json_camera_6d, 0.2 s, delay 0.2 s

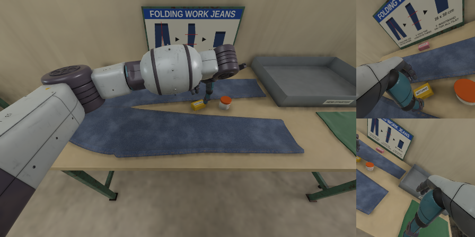R 651 -69 344, 0 66 75, 0 -75 66, 119, tips 21 -14 152, 30 130 154, 6 130 155. L 111 -115 671, 1 66 75, 47 66 -58, 64, tips 21 -15 153, 30 -99 155, 6 -100 154. Base. Head 0 49. Camera 1312, 0 -66 -75
{"right": {"position": [0.651, -0.069, 0.344], "rotation": [-1.000, 0.000, -0.001, 0.000, -0.751, 0.660], "gripper": 0.119, "thumb": [0.021, -0.014, 0.152], "index": [0.030, 0.130, 0.154], "middle": [0.006, 0.130, 0.155]}, "left": {"position": [0.111, -0.115, 0.671], "rotation": [0.883, -0.358, 0.303, 0.469, 0.664, -0.582], "gripper": 0.064, "thumb": [0.021, -0.015, 0.153], "index": [0.030, -0.099, 0.155], "middle": [0.006, -0.100, 0.154]}, "base": [0.000, 0.000, 0.000], "head": [0.001, 0.849]}

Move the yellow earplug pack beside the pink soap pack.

{"right": {"position": [0.651, -0.069, 0.344], "rotation": [-1.000, 0.000, -0.001, 0.000, -0.751, 0.661], "gripper": 0.119, "thumb": [0.021, -0.014, 0.152], "index": [0.030, 0.130, 0.154], "middle": [0.006, 0.130, 0.155]}, "left": {"position": [0.113, -0.089, 0.704], "rotation": [0.883, -0.360, 0.301, 0.469, 0.662, -0.585], "gripper": 0.062, "thumb": [0.021, -0.016, 0.153], "index": [0.030, -0.098, 0.155], "middle": [0.006, -0.099, 0.154]}, "base": [0.000, 0.000, 0.000], "head": [0.000, 0.849]}
